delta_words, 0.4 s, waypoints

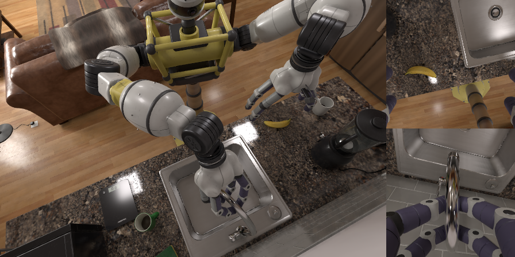R 83 741 91, 26 88 -39, 78 5 62, 0, tips 29 -11 232, 29 12 233, -29 14 232, -29 -10 232. L 314 688 460, 0 100 0, -99 0 -16, 202, tips 29 117 235, 29 -117 235, -29 -117 235, -29 117 235. Camera 1974, -6 88 47, 100 6 0

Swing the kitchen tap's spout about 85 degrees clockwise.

R right 40 up 4 away 25 tipaway 5 cw 14 tipright 8t500504498i500491496m500494497r500508497 L away 1 tipaway 0
